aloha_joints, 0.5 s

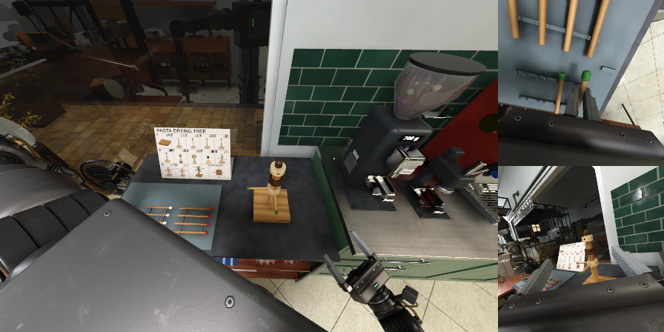R joints 22 55 -89 117 36 25 -144, 372 -130 1092, 48 84 24, 87 -50 0, 110. L joints -25 90 -57 87 -12 -1 -154, 94 702 857, -5 7 -100, -89 -46 1, 9. Torso joints 917. Base. Camera 119 38 1610, 58 31 -75, 47 -88 0
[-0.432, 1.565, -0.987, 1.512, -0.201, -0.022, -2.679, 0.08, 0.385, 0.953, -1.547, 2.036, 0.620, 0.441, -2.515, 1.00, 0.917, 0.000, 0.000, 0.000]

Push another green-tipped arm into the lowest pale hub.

[-0.272, 1.571, -0.810, 1.903, -0.647, -0.289, -2.380, 0.00, 0.385, 0.953, -1.547, 2.037, 0.620, 0.440, -2.516, 1.00, 0.917, 0.000, 0.000, 0.000]
